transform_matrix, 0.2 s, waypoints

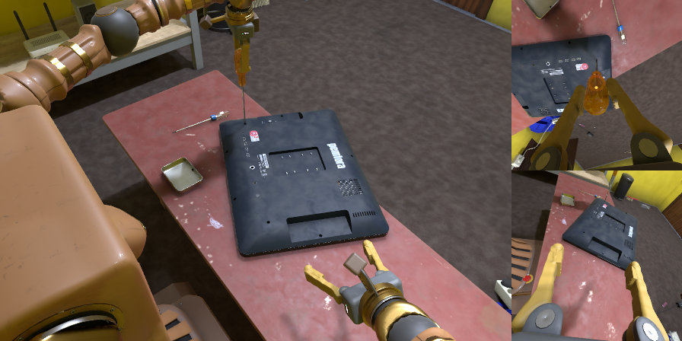R 434 -180 220, 27 84 -47, 96 -25 9, 100. L 622 385 263, 1 0 -100, 31 95 1, 31. Camera 111 -383 846, 39 55 -74, 81 -59 -1
right matrix: 0.038 0.963 0.265 0.434 0.476 -0.251 0.843 -0.180 0.878 0.094 -0.469 0.220; gripper: 0.100
left matrix: -0.949 0.314 0.011 0.622 0.314 0.949 0.003 0.385 -0.010 0.006 -1.000 0.263; gripper: 0.031

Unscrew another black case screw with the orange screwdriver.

right matrix: 0.039 0.964 0.264 0.434 0.477 -0.250 0.843 -0.180 0.878 0.093 -0.469 0.220
left matrix: -0.906 0.424 0.009 0.622 0.424 0.906 0.002 0.385 -0.008 0.006 -1.000 0.267; gripper: 0.022
